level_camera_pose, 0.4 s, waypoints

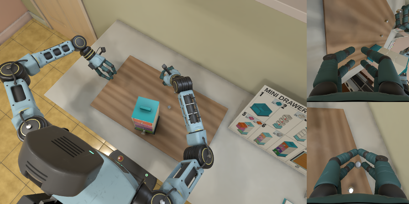R 66 913 518, -26 71 65, 75 -28 60, 0, tips 18 -6 131, 19 7 131, -19 17 131, -19 -16 131. L -229 914 512, 61 69 -39, 68 -71 -19, 12, tips 19 14 131, 19 -14 131, -19 -15 131, -19 14 131. Base. Camera 1855, 0 93 36, 100 0 0
R516728379474571565575472560000t500500500i500500500m500500500r500500500 L443729378561569461568429481012t500500500i500500500m500500500r500500500 B500500500

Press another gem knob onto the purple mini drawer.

R518724376475572565563461567000t500503498i500495497m500496499r500504499 L443729378561569461568429481013
